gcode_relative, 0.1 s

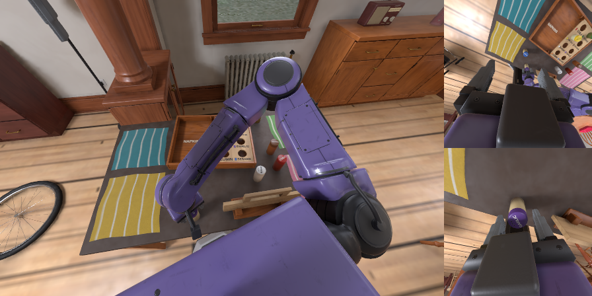R 265 17 87, 0 0 -100, 25 -97 0, 60. L 536 149 541, 0 0 -100, 0 -100 0, 94. Base. Head -25 55. Camera 116 -30 640, 52 -24 -82, -42 -91 0

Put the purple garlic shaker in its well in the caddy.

T1 G91 G1 X-0.4 Y0.1 Z-5.0
